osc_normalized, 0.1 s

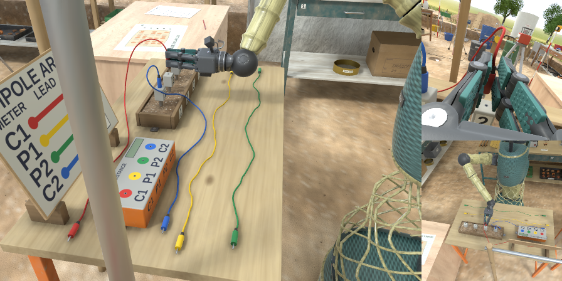R 889 4 166, 99 15 0, 15 -99 -1, 12. Camera 436 1025 606, 25 -79 -56, -95 -30 0

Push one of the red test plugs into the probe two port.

[0.000, 0.000, 0.000, 0.000, 0.000, 0.000, 1.00]
